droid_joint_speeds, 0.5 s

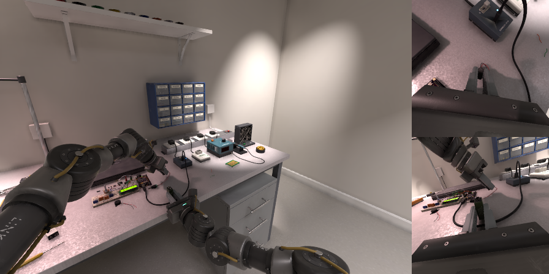R joints 67 -7 -95 61 20 -21 -110, 691 238 774, 71 71 1, 71 -71 0, 16. L joints 101 20 -126 34 -37 30 -70, 838 326 783, 55 -22 -80, -30 -95 5, 13. Torso joints 481. Camera 142 15 1219, 93 14 -33, 15 -99 0

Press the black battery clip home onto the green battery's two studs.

[0.00, 0.00, 0.00, 0.00, 0.00, 0.00, 0.00, 1.00, 0.19, -0.19, 0.18, 0.35, -0.73, -0.65, 0.85, 1.00, 0.000]
